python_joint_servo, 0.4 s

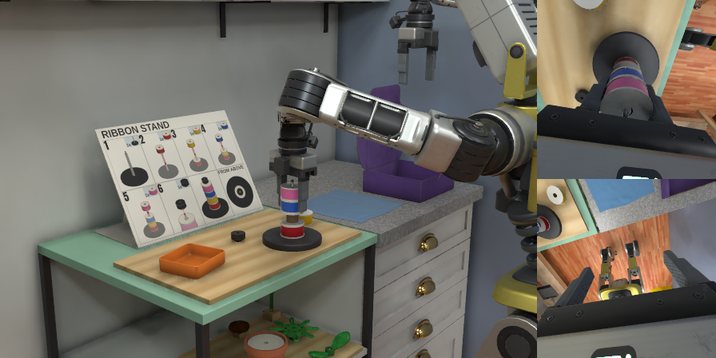R joints 151 29 -119 89 -39 99 -130, 378 -141 1245, 0 0 -100, 0 -100 0, 110. L joints 116 39 -123 95 -71 74 133, 476 207 975, 0 0 -100, -100 7 0, 55. Torso joints 410. Base. Camera -513 1303 1412, 68 -69 -25, -72 -70 0
right.servo_j([2.640, 0.504, -2.073, 1.556, -0.685, 1.722, -2.264])
right.gripper.move(0.110)
left.servo_j([2.021, 0.681, -2.145, 1.650, -1.235, 1.284, 2.321])
left.gripper.move(0.055)
torso.move(0.410)
base.move(0.000, 0.000, 0.000)

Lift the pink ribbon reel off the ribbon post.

right.servo_j([2.641, 0.504, -2.072, 1.555, -0.684, 1.723, -2.264])
left.servo_j([2.098, 0.680, -2.112, 1.627, -1.172, 1.377, 2.328])
left.gripper.move(0.046)
